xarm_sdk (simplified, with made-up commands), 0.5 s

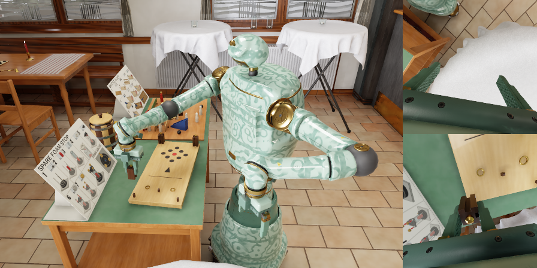R 603 -87 150, 1 0 -100, -80 61 0, 29. L 337 423 198, 0 0 -100, 0 100 0, 110. Base. Camera 790 988 942, -38 -78 -51, -89 45 -2
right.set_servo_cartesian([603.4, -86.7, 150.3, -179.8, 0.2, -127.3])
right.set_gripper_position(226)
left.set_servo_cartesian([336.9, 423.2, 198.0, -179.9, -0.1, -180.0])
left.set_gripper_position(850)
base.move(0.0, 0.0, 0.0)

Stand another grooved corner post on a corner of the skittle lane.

right.set_servo_cartesian([603.2, -88.0, 150.2, -179.8, 0.3, -127.3])
right.set_gripper_position(0)
left.set_servo_cartesian([336.6, 421.8, 198.7, -180.0, 0.0, -180.0])
base.move(8.9, 16.7, -0.1)
